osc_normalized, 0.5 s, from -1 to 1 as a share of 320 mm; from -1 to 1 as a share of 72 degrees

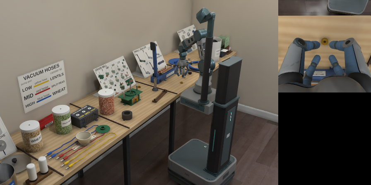R 445 -225 94, -1 -1 -100, 61 79 -1, 43, tips 0 -31 158, 31 0 158, 0 31 158, -31 0 158. Base. Camera -1193 2016 1280, 63 -63 -45, -71 -70 -1

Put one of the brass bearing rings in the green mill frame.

[-0.001, 0.002, -0.125, 0.005, -0.005, 0.000, 0.46, 0.000, 0.000, 0.000, 0.000, 0.000, 0.000, 0.000, 0.000, 0.000, 0.000, 0.000, 0.000, 0.000, 0.000, 0.000]
